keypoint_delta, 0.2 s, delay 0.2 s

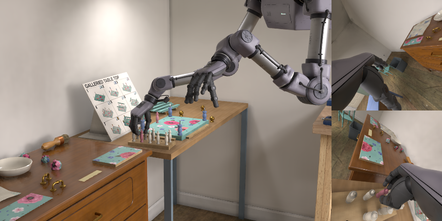R -116 539 1876, -1 100 0, -84 0 -54, 25, tips 15 27 124, 22 67 126, 5 67 126, -11 40 66, -27 37 60. L 115 288 1339, -4 93 -35, 77 26 58, 96, tips 15 12 123, 26 -105 124, 5 -106 125, -16 -106 122, -40 -102 103. Base. Camera 604, 0 23 97, 100 1 0

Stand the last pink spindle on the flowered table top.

R500499500492501495508501505t500505500i499494500m500494500r500500499l500500500 B500500500
